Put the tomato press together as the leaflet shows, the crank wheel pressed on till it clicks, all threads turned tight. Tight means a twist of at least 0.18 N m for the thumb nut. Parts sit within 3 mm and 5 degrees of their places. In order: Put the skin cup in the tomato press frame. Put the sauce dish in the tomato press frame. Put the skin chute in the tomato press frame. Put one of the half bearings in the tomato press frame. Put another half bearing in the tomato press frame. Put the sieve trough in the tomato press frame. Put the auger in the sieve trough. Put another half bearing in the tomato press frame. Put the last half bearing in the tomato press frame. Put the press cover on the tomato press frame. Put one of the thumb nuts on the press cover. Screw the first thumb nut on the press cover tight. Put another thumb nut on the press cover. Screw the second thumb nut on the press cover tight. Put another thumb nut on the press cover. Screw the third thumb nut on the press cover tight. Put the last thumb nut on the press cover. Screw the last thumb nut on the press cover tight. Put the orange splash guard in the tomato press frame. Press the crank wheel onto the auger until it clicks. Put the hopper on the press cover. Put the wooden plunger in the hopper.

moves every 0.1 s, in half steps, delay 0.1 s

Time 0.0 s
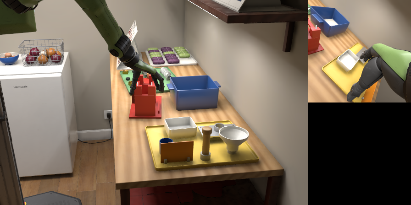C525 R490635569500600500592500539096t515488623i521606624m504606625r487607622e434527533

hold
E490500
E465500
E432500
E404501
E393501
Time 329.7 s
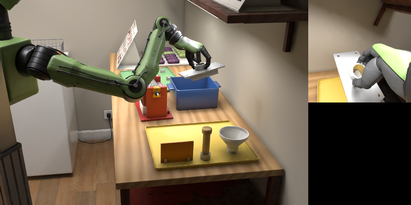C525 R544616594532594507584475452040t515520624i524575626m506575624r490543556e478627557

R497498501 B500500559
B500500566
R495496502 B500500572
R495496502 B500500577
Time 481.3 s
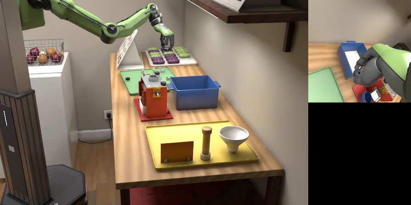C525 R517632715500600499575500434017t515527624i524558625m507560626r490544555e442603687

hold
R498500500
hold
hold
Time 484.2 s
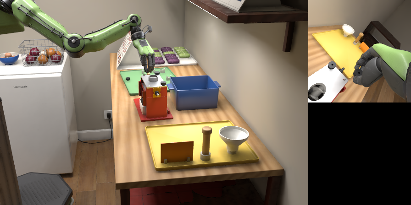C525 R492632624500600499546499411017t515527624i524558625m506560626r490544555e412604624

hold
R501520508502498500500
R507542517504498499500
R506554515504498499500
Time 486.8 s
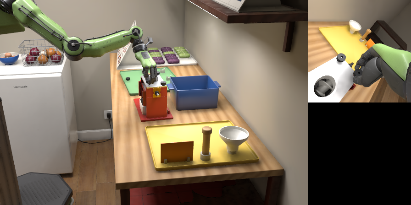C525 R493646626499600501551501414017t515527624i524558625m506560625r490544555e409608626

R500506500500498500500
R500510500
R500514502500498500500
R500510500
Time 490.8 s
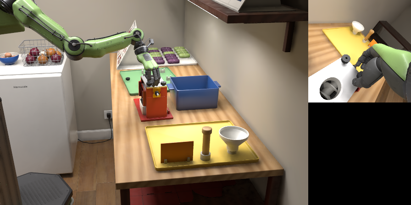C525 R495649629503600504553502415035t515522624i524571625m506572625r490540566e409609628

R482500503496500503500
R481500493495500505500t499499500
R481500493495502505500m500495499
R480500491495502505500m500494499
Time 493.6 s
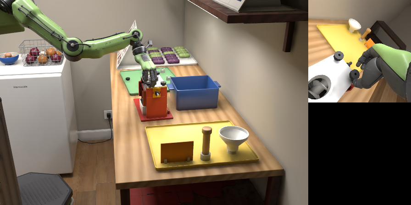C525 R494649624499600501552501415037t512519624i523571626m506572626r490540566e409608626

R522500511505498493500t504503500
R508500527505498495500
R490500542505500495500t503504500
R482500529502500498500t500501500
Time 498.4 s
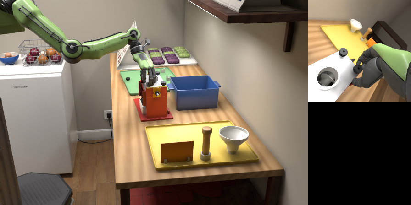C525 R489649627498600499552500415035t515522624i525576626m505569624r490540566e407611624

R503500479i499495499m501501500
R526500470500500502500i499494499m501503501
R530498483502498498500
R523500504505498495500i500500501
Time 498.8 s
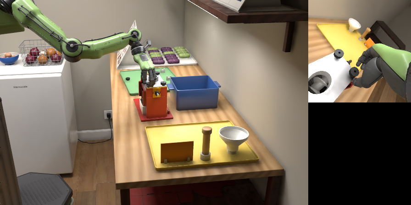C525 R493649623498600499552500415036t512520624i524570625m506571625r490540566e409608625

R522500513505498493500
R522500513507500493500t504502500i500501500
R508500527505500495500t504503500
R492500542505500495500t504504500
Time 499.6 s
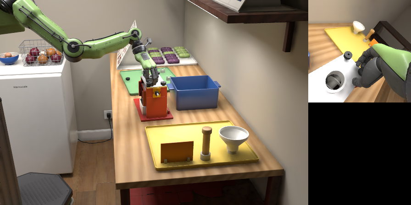C525 R493649630502600503553501415037t515522624i524571625m507576626r490540566e408610626

R480500491495502505500m499494498
R482500491495502505500m499493498
R478500491495502507500m499493498
R480500491i499497500
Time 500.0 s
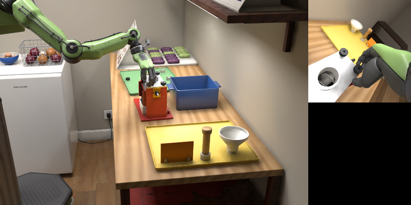C525 R490649628499600499552500415036t515522625i525576626m506570625r490540566e407610625

R503500479496502503500i499495500m500499500
R525500468i499494500m500502501
R530498483502500500500m501503501
R523500504505498495500i500500499
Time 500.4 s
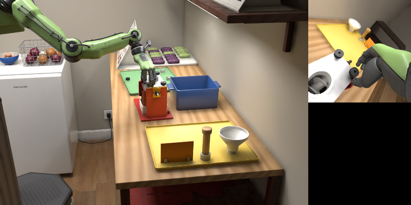C525 R493649624498600500552501415036t513520625i524570626m506571625r490540566e409608625

R522500513505498493500i500501500
R522498513505500493500m500501500
R508498527505500495500t504503499
R490500542505498495500t503504499
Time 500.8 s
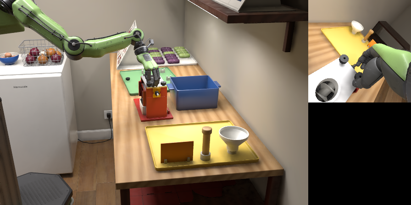C525 R496648627502600503553502415036t515521624i524572626m507572625r490540566e410608627

R482502529502500498500t501501500
R482500503498500502500t499500500
R482500491495502505500
R478500491495502505500m499494499
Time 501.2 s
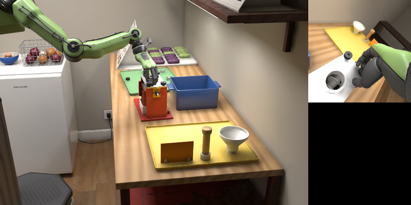C525 R493649630502600503553501415037t515522624i524572626m507576626r490540566e408610627

R478500491495502505500
R482500491495502505500m499493499
R487500494m499493498
R491500497i499497499m499495499
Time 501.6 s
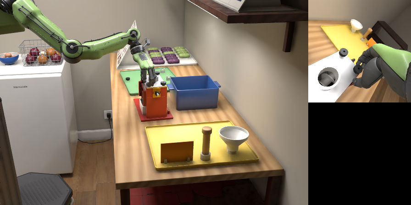C525 R490649628499600500552500415036t515522624i524575626m506571625r490540566e407610625

Ri499496499
Ri499495499
Ri499494499m500499500
R492500499498500502500i499494499m501500500
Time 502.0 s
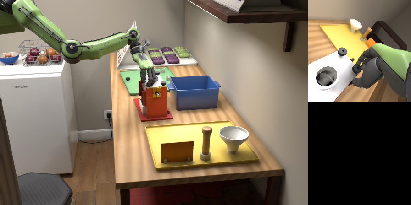C525 R490649627499600500552500415035t515522624i524575626m506569625r490540566e407610625

R486500498497500505500i499493499m501501500
R494500487m501502500
R518498471i498492498m500503500
R529498477502500498500i499493499
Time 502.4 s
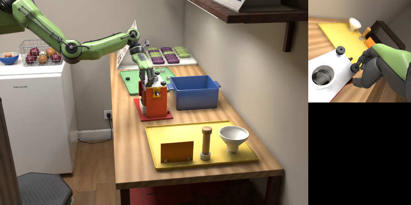C525 R490649624497600498552500415033t515522624i523569625m507571625r490540566e408609624

R526498498505500495500i500501500
R522500511505500495500i501504501
R524500510505498493500
R515500520505498493500t504502501
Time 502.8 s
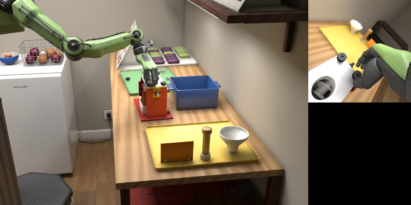C525 R495649625500600502553501415037t512519624i524571625m506572625r490540566e410607627

R496500539505500495500t504504500
R483500535504500497500t502502500
R482500513498500500500t499500500
R483500495497502505500m500498500
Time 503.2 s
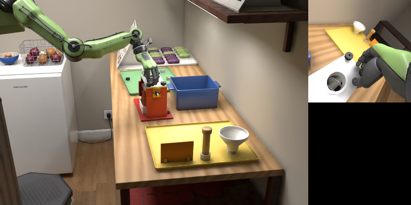C525 R494649631503600504553502415036t516522624i524571625m507576626r490540566e408610627

R480500491495502505500m499495499
R478500491495502505500m499494499
R480500489495502505500m499493499
R480500491495502505500m499493499
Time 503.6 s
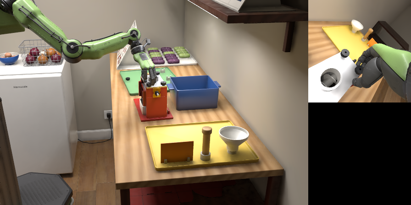C525 R490649628499600500552500415037t515521625i525574625m506572625r490540566e407610625

R479500493495502505500m500494499
R492500485497502505500i499496500
R517500469i498494500m500502500
R530498475502500500500i499494500
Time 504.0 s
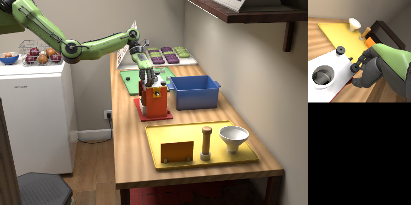C525 R491649623497600498552500414034t515521625i523571626m506569625r490540566e408609624

R526500498503498495500i500499500
R520500511505498493500i500501500
R524500510505498493500t503502500
R515500520505498495500t504503500i500501500
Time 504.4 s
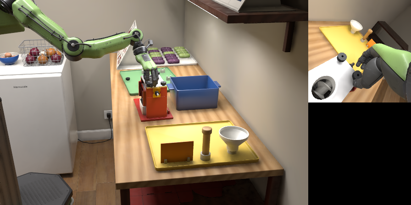C525 R495649625501600502553501415037t514519625i523571626m506571625r490540566e410607626

R496500539505500495500t503504499
R483500535504500497500t501502500
R482500511498500500500t499500500
R483500495497502505500m500499500
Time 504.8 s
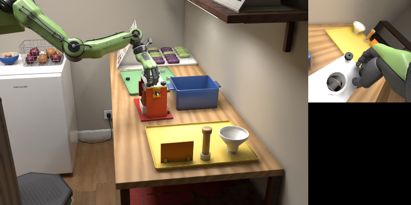C525 R494649630503600504553502415036t516522625i523571626m506575626r490540566e408610627

R481500493497502505500m500496500
R478500491495502505500m500495499
R478500489495502505500m500493499
R478500489495502505500m499493498
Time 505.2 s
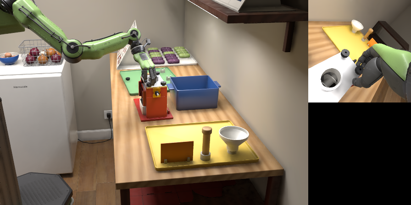C525 R491649628500600501552501415037t515522625i524574626m507574626r490540566e407610625

R479500493495502505500
R494500485497502505500i499495499m500497499
R518500471m500501500
R530498475502500500500i499495499m500502501
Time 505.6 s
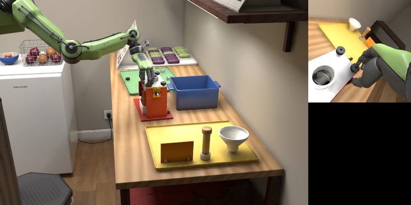C525 R490649625497600499552500414033t515522625i524571625m506569624r490540566e408609624

R526500496503498495500i500499500m500503501
R522500511505498493500i500501500
R524498510505498493500
R513498520505498495500t502503499
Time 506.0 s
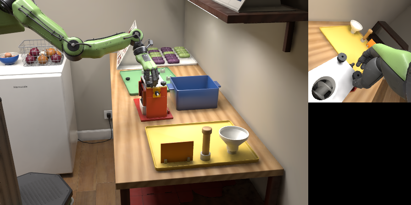C525 R495649625501600502553501415038t513519625i523571625m506572625r490540566e410607626

R496500539505498495500t503504499
R483502535504500497500t501502500
R482500513500502500500
R483500495497502505500t499499500
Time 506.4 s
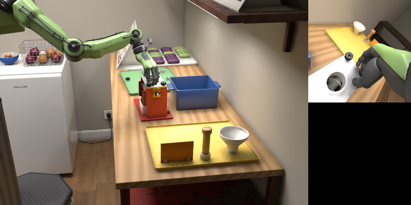C525 R494648631503600504553502415036t516522624i523572625m507576626r490540566e408610627

R480500491495502505500m499495499
R476500490495502505500
R476500488495502505500m499492498
R478500491495502505500i500499500m499493498
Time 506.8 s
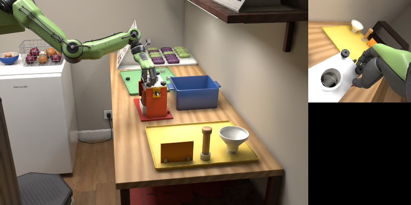C525 R491649628500600501553500415038t515522624i524574625m506574626r490540566e407610625

R479500493495502507500m500494498
R494500485i499495500
R515500467i498492499m500501500
R528498475502500498500i498494499m500503501
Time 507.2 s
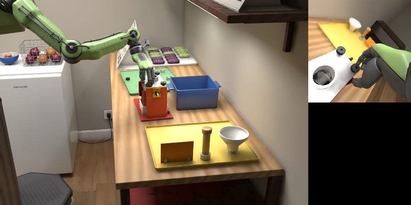C525 R490649625497600498552500414034t515522624i524572625m506568624r490540566e408609624

R526500496503498495500i500499500
R522502513505498495500i500502500
R524500510505498493500t502502500
R515498520505500493500t503503500
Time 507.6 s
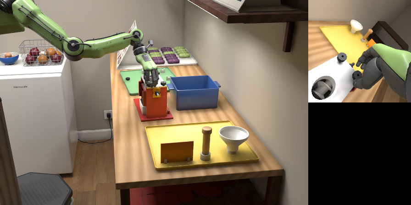C525 R496649625501600502553501415037t514520624i524572625m506571625r490540566e410607626

R496500539505500495500t502503500
R484500537
R482500511498500500500
R487500496t499500500
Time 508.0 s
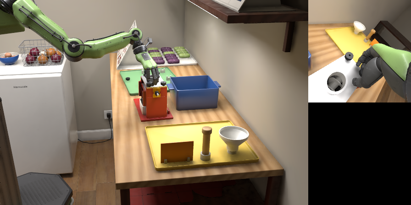C525 R494649630503600503553501415036t516522624i524572625m507575626r490540566e408610627

R493500495498502502500
Rm499495499
hold
Rm499494499
R489500498498500502500
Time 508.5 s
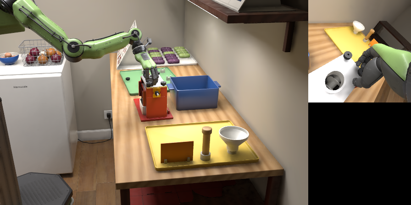C525 R494649630502600503553502415036t515522624i524572625m507575626r490540566e408610627

R481500495497502505500m499493498
R476500492495502505500
R476500488495502505500m498491497
R478498489495502505500m499491498
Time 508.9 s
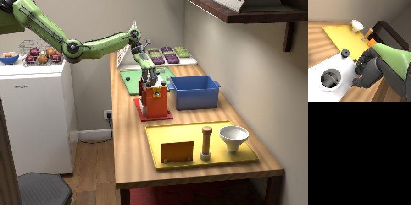C525 R491649628500600500553500415036t515522624i524574625m506573625r490540566e407610625

R479498493495502505500i500497500m499493498
R494500487497502505500m500498500
R518500471i499493500m501503501
R530498475502500500500i499494499m501505501
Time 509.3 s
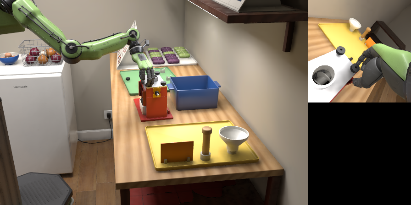C525 R490649625497600498552500415032t515522624i524572625m506567624r490540566e408609624

R526500496503498495500i499499500m501504501
R520500511505498493500t501500500i500501500
R522500511505500493500
R515498520505500495500m500501500
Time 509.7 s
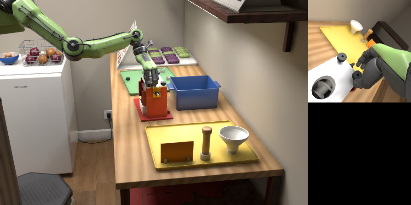C525 R495649625501600502553501415037t514520624i524571625m507571625r490540566e410608626

R498500539505498495500t502503500
R484500537t501501500
R482500513498500500500t500501500
R483500495497502505500t499500500
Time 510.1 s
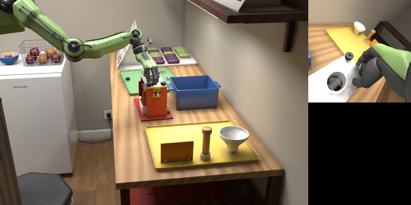C525 R494648630503600503554501416036t516522624i524571625m507576626r490540566e408610627

R480500491497502505500m499496500
R478500489495502505500m499494499
R478500487495502505500m498492499
R478500489495502505500m499492498
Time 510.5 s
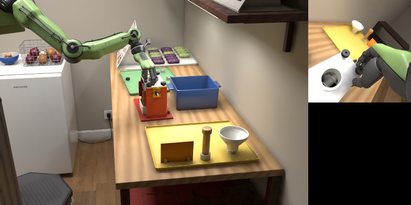C525 R491649628500600501553500415037t515522624i525574626m506574626r490540566e407610625

R477500494495502505500m499494499
R489500492497502505500i498496499m500496499
R504500485i498493499m500501500
R515498490500496502500i498492499m501503501
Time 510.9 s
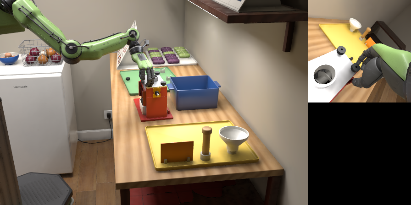C525 R490649626497600499552500415034t515522624i523572625m506569625r490540566e407610624

R516498499498486502500
R513500508496478503500i500500501m500502500
R512500510494476503500i501502500m500501500
R509500507495478505500
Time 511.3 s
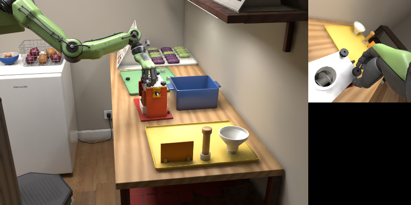C525 R492649627496600496563499422034t515522624i523571626m506571625r490540566e408610625

R505500503493478505500
R503500504493478505500
R500500502491478506500
R500500502493484505500
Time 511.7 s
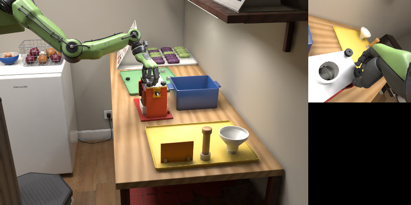C525 R493649627493599489575498434035t515522624i524572625m506572625r490540566e407610625

hold
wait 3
R500498500500500500500
R500500502
hold
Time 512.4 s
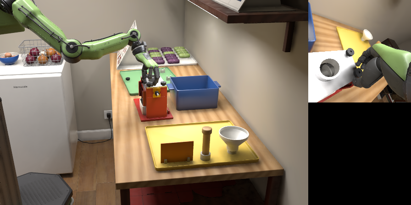C525 R493649627492599488577499436035t515522624i524572625m506572625r490540566e407610625

hold
Rt500501500m500499500
Rt500505500i500496500m500495500
hold
Rt500505500i500496500m500495500
Rt500504500i500496500m500494500
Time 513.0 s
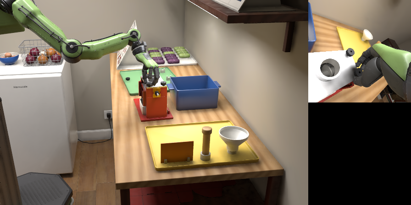C525 R493649627492599488577499436026t515527624i524568625m506568626r490540566e407610625

Rt500504500i500496500m500500499
Rt500504500i500496500m500500499
Rt500499500i500496500
Ri500496500
